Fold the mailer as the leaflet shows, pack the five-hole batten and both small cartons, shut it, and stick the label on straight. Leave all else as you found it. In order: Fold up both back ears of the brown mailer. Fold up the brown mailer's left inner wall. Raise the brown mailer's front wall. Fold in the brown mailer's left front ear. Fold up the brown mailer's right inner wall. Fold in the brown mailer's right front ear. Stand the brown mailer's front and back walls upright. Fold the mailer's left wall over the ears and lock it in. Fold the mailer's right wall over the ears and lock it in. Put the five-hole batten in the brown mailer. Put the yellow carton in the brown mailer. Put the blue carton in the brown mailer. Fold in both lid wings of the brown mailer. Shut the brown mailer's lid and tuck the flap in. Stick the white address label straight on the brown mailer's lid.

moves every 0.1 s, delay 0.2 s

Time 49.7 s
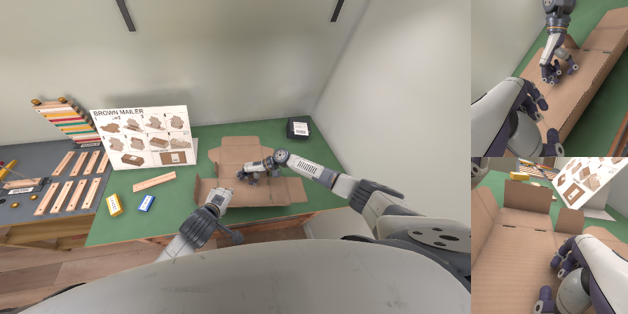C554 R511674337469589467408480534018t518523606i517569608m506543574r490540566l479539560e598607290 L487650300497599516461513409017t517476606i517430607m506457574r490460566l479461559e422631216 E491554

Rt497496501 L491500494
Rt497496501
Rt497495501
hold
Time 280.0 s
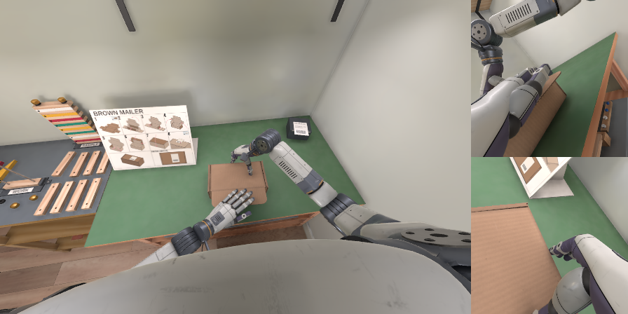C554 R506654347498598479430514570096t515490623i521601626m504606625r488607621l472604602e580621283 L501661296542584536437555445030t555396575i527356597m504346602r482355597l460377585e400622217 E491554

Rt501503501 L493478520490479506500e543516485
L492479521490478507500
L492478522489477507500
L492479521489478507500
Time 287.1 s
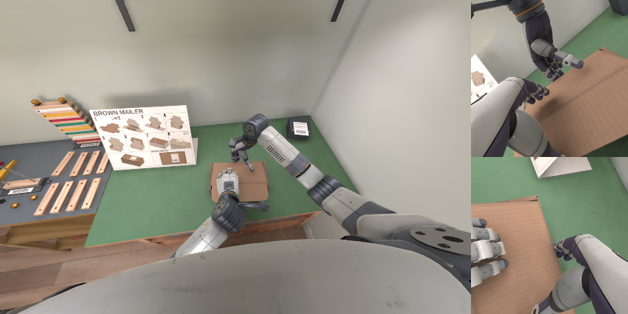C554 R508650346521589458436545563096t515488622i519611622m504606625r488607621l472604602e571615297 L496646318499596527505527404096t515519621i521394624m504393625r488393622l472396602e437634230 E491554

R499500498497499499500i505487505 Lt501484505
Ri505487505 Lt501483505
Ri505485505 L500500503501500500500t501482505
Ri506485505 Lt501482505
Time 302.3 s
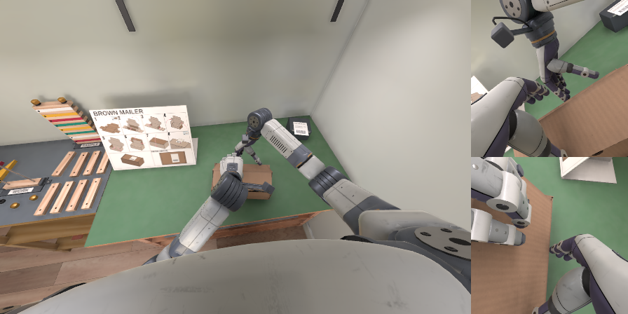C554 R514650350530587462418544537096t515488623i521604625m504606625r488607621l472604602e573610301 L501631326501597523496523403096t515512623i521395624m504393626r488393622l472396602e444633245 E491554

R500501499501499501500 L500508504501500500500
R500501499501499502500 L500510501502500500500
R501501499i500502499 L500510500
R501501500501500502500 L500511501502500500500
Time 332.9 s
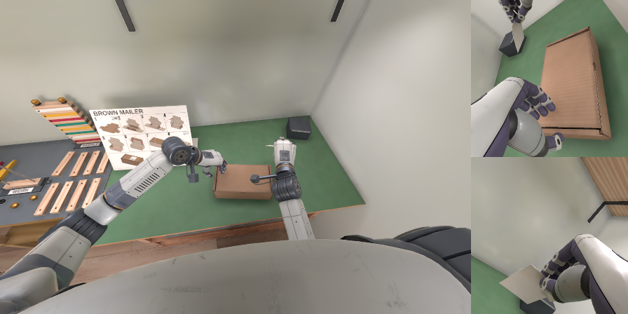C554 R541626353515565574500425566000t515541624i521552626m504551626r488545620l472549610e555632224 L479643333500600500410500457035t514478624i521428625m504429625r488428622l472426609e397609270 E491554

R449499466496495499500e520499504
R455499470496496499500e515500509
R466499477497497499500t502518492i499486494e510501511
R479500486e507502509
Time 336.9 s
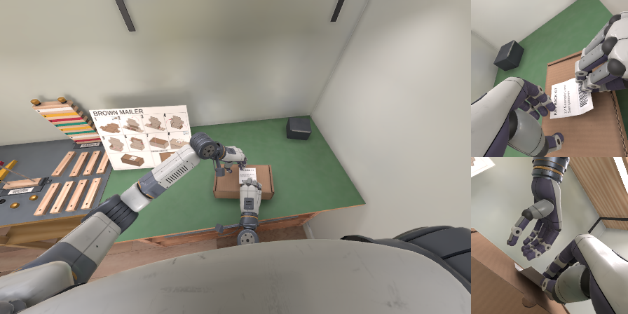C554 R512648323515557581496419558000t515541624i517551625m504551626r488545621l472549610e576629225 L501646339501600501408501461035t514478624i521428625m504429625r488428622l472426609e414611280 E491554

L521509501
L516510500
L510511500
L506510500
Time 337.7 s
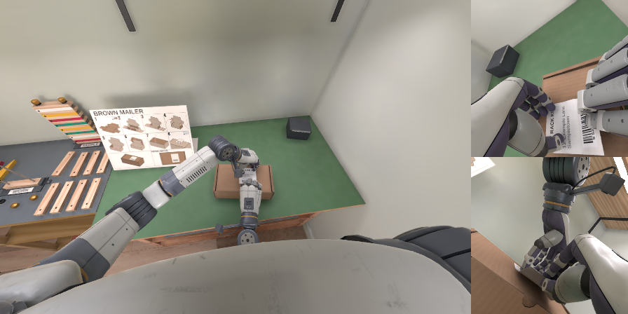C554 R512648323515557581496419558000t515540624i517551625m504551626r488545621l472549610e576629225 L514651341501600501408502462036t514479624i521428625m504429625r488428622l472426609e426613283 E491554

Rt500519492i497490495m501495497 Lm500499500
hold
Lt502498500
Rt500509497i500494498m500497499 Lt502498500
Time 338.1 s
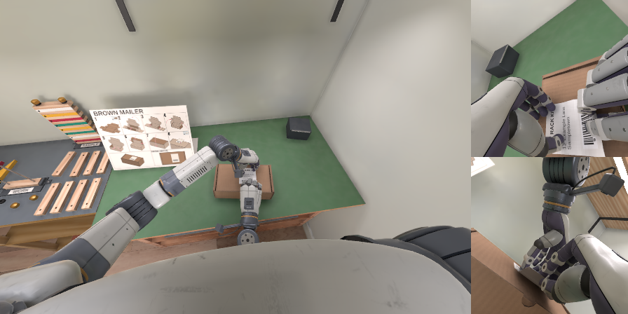C554 R512648323515557581496419558000t516540624i522550625m504550626r488544620l472549610e576629225 L514652341501600501408501462036t514480624i521428625m504429625r488428622l472426609e427613283 E491554

Rt501499500i502499500m500499500r500500501
Rt501497500i502501500m500502500r500502500l500502500 Lt502497500
Rt500495500i501503500m500504500r500505501l500504500 Lt502497501
Rt500490500i501512500m500513500r500517500l500513500
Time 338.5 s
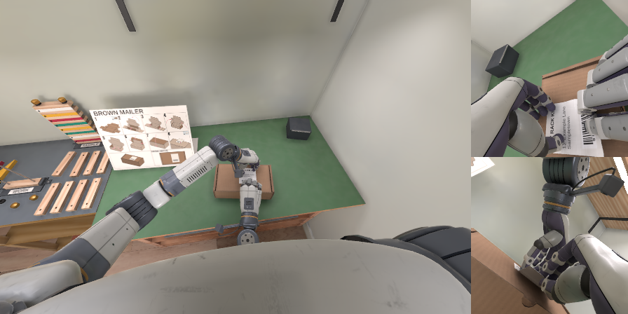C554 R512648323515557581496419558000t516539624i523551626m504551626r488544621l472549610e576629225 L514652341501600501408501462036t514479624i521429625m504428625r488428622l472426609e427613283 E491554

Rt500485500i500516501m500514500l499518500 Lm500500501
Rt499485500i499512500r499516501l500511500 Lt502497500
Rt499489499i498505500r499509501l500508500
hold
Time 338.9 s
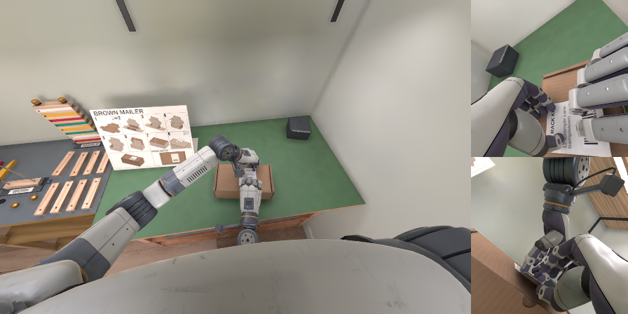C554 R512648323515557581496419558022t516527624i523564626m504564626r488560621l472565610e576629225 L514651341501600501408501462035t515479625i521428625m504428625r488428622l472426609e427613284 E491554

hold
R500501499t499497500
Rt499498501i499500500 Lt500498499m500499500
Rt499499501
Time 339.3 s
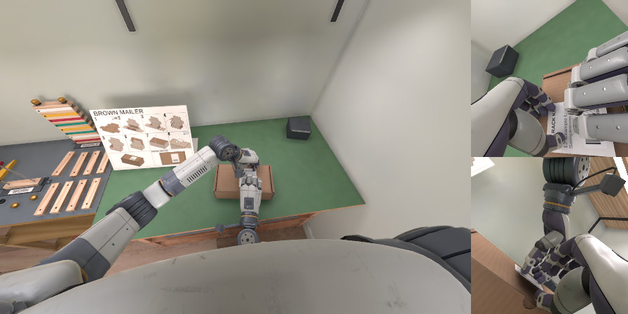C554 R512648323515557581496418558031t516521623i522567626m504566626r487567622l472569610e576629225 L514651341501600501408501462035t516478625i521428625m504429625r488428622l472426609e427613283 E491554

Rt499499501 Lm499499500
R501501498t499500501
R501500495 Lt500498500
R500500492t499500501 Lt499498500
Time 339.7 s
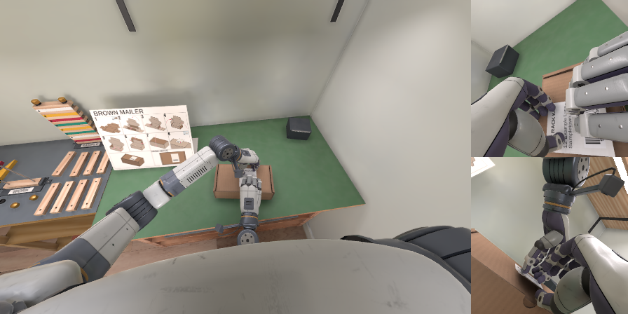C554 R512648323515557581496418558030t515522624i521567626m504566626r487567622l472569610e576629225 L514652341501600501408502462035t516478624i521428625m504428625r488428622l472426609e427613283 E491554

R499500491t500501500
R500500489t501503500
R500500488t501503500
R501498487t500502500 Lm501499500
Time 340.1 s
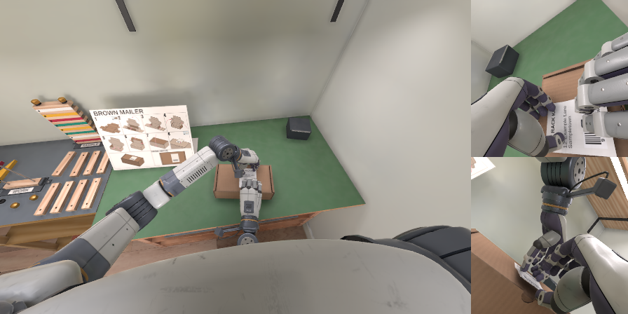C554 R512648320515557581496418558028t514523625i521567626m504566626r487567622l472569610e577629224 L514652341501600501408501462035t516478624i521428625m503428625r488428622l472426609e427613283 E491554

R504496487t500502500
R510493484
R518488480
R526484478 Lm500500501
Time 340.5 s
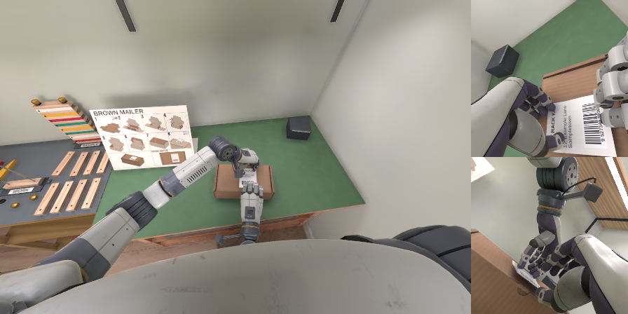C554 R513647314515557581496419558025t515526625i521567626m504566626r487567622l472569610e578627221 L514652341501600501408501462035t516478624i521428625m504428625r488428622l472426609e427613283 E491554

R533482480 Lt498499500
R539483484
R544485488
R541488492
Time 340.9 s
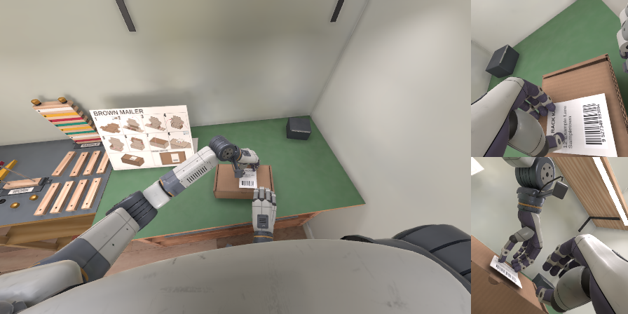C554 R523640306515557581496419558025t515527625i521567626m504566626r487567622l472569610e588621215 L514652341501600501408502462035t515478624i521428625m504428625r488428622l472426609e427613283 E491554

R532491495
R520494497
R509498499
hold
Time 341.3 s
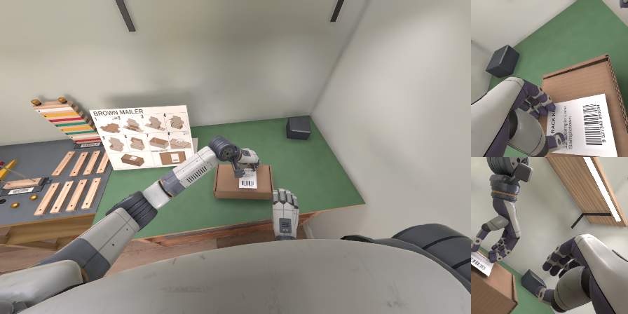C554 R538636302515557581496419558025t515527625i521567626m504566626r487567622l472569610e604610213 L514652341501600501408502462035t515478624i521428625m504428625r488428622l472426609e426613283 E491554

Lm499499500
L499505500500501500500
hold
hold
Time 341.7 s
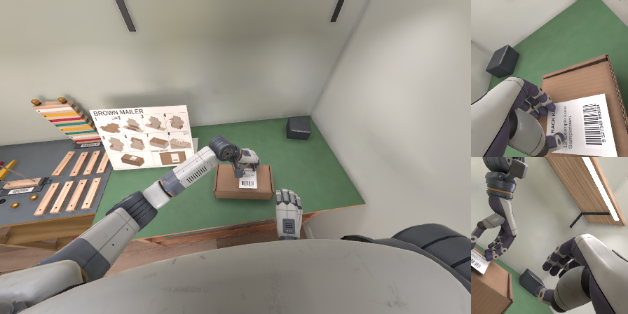C554 R539636302515557581496419558025t515527625i521567626m504566626r487567622l472569610e606609213 L514652341502600501408502462035t515478624i521428625m504428625r488428622l472426609e427613283 E491554

hold
hold
R501501502 Lm501500501
Lt498499500
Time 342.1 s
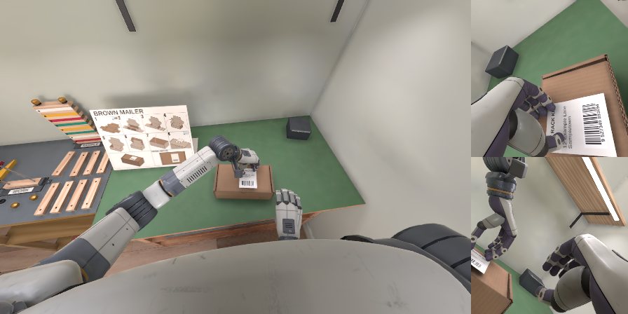C554 R539636302515557581496419558025t515527625i521567626m504566626r487567622l472569610e606609213 L514652341501600501407502463035t515478624i521428625m503428625r488428622l472426609e427613283 E491554

hold
hold
L498502498m500499500
L498499495
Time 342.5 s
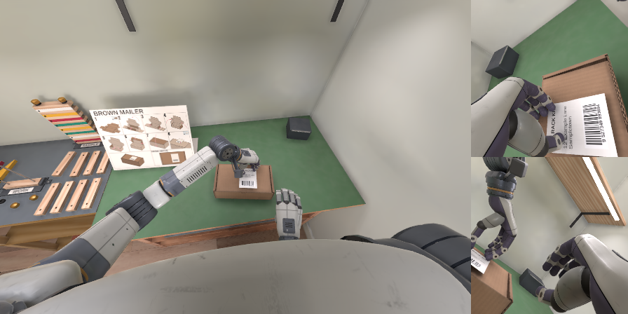C554 R539636302515557581496419558025t515527625i521567626m504566626r487567622l472569610e606609213 L514652341502600501407502462035t515478624i521428625m504429625r488428622l472426609e427613283 E491554

L498497489m500499500
L499495483t500501500
L499499482t501501500
L500504485t502501500
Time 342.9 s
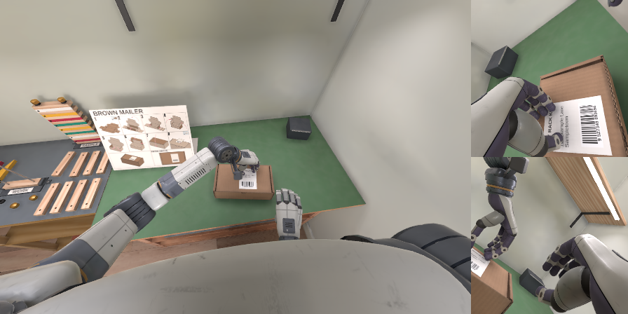C554 R539636302515557581496419558025t515527625i521567626m504566626r487567622l472569610e606609212 L513651338501600501407502462034t513477624i521428625m504428625r488428622l472426609e425613282 E491554

L500507491m500501500
L500506496
L499501497
L499498494
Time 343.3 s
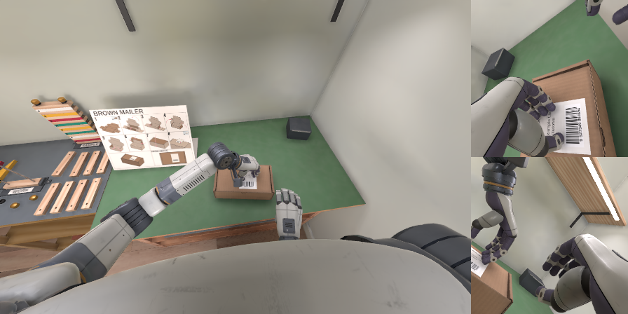C554 R539636302515557581496419558025t515527625i521567626m504566626r487567622l472569610e606609213 L513652333502600501407502463035t515478624i521428625m504428625r488428622l472426609e423615279 E491554

L499496488
L500496483
L500501483
L500505487
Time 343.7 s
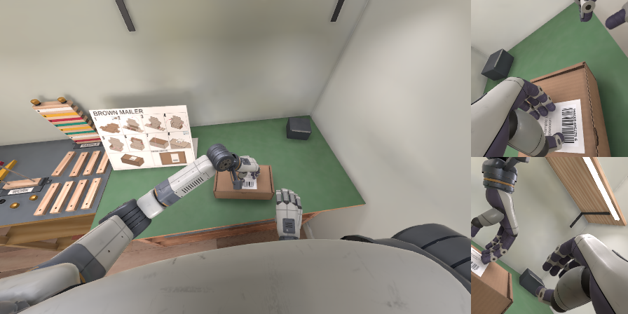C554 R539636302515557581496419558025t515527625i521567626m504566626r487567622l472569610e606609213 L513651330501600501407502463035t515478624i521428625m504428625r488428622l472426609e422616278 E491554

L500507494
L500507498
L500505500m500499500
hold
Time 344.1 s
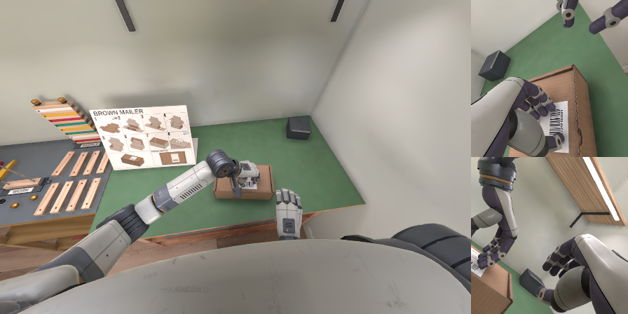C554 R539636302515557581496419558025t515527625i521567626m504566626r487567622l472569610e606609213 L513652325502600501407502463035t515478624i521428625m504429625r488428622l472426609e421618275 E491554

hold
L500501500t500506500i500494500m500492500r500493500l500494500
L499495500t500515500i500487500m500484500r500487500l501490500
L495487500t500517500i500486500m500483500
L489479501t500509500i500492500m500491500
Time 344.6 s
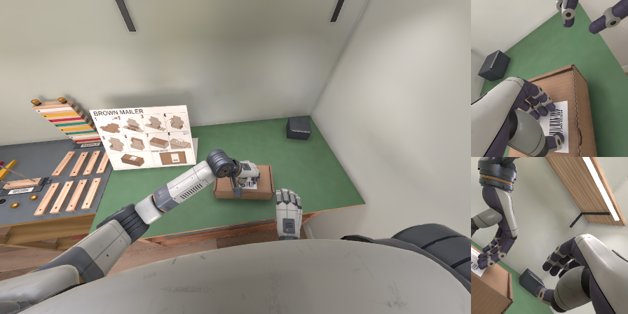C554 R539636302515557581496419558025t515527625i521567626m504566626r487567622l472569610e606609213 L513652325501600501407501463036t515479624i521427625m504427625r488426622l472424609e421617275 E491554

L475478501t500501500i500498500m500501500l500496500
L461479502t500498500i500501500
L451481502t500498500
L447482502
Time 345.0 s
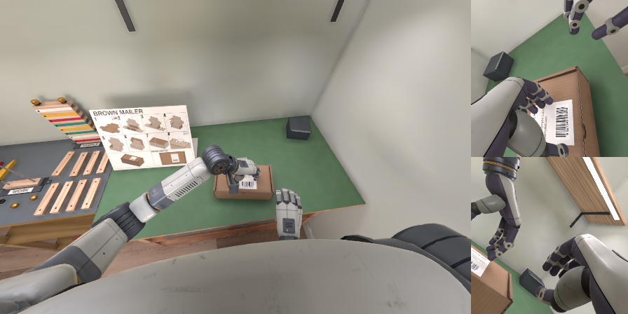C554 R539636302515557581496419558025t515527625i521567626m504566626r487567622l472569610e606609213 L509646325501600501407502463065t515493624i521415625m504413625r488415622l473415609e417616276 E491554

L445483501
L444483501
L446483502
L449484502
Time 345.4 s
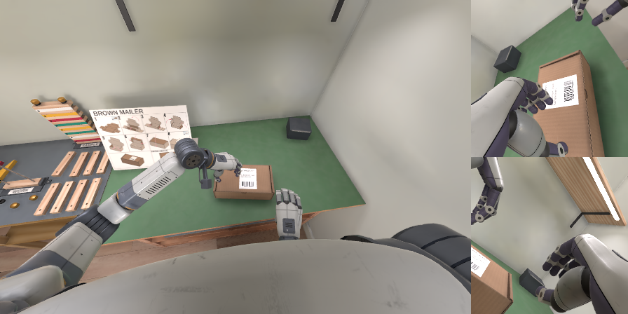C554 R539636302515557581496419558025t515527625i521567626m504566626r487567622l472569610e606609213 L489638326502600501407502463061t515491624i521415625m504415625r488415622l473413609e401610271 E491554

L460488502
L471491501
L486496501
hold
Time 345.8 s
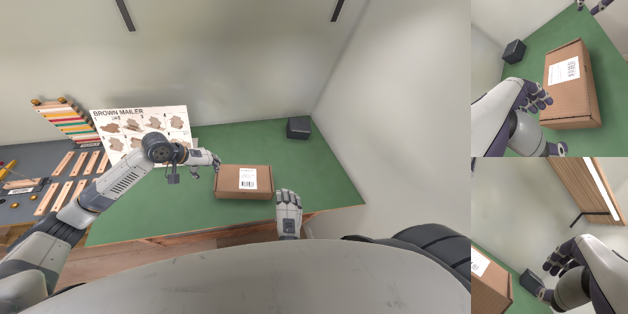C554 R539636302515557581496419558025t515527625i521567626m504566626r487567622l472569610e606609213 L469632327502600501407502463061t515491624i521415625m504415625r488415622l473413609e388603265 E491554

L500500500
hold
hold
hold
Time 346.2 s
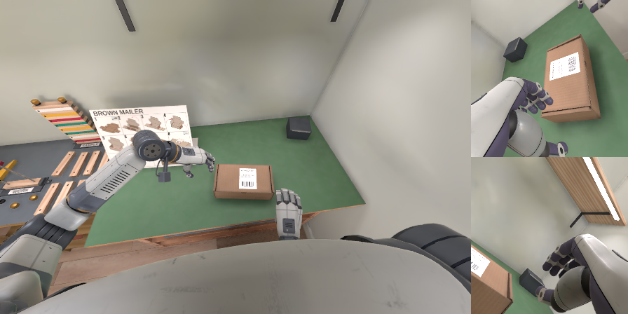C554 R539636302515557581496419558025t515527625i521567626m504566626r487567622l472569610e606609213 L466631327502600501407502463061t515491624i521415625m504415625r488415622l473413609e385602264 E491554

hold
hold
hold
hold
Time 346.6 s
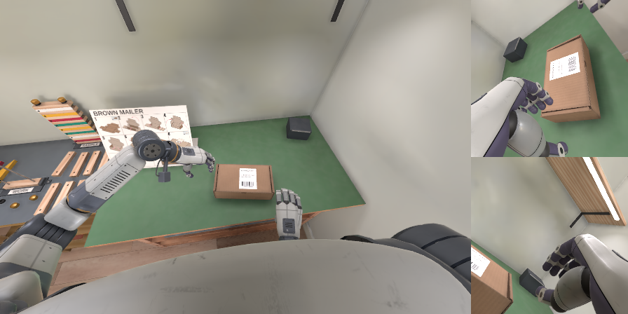C554 R539636302515557581496419558025t515527625i521567626m504566626r487567622l472569610e606609213 L466631327502600501407502463061t515491624i521415625m504415625r488415622l473413609e385602264 E491554

hold
hold
hold
hold
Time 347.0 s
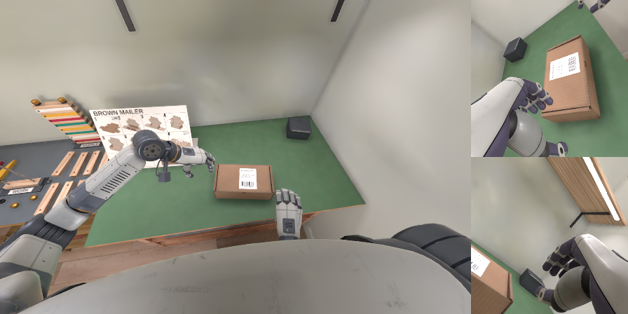C554 R539636302515557581496419558025t515527625i521567626m504566626r487567622l472569610e606609213 L466631327502600501407502463061t515491624i521415625m504415625r488415622l473413609e385602264 E491554

done
